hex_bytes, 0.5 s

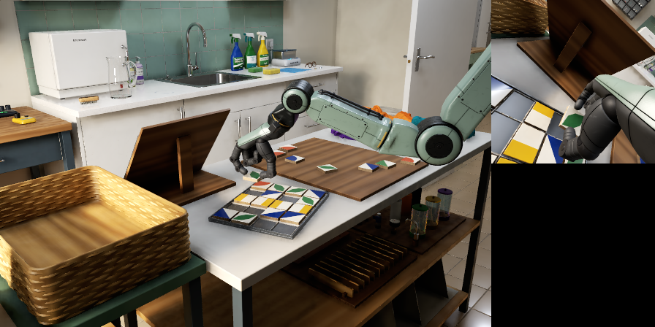R 13 432 1145, 0 100 1, -83 0 56, 26, tips 22 25 129, 22 86 131, 8 54 76, -13 51 67. Base. Camera 488, -1 32 95, 100 2 0

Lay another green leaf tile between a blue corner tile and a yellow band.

D0F77C8B47FF81A6D8E8E800800800800800800800800800800800800800800800
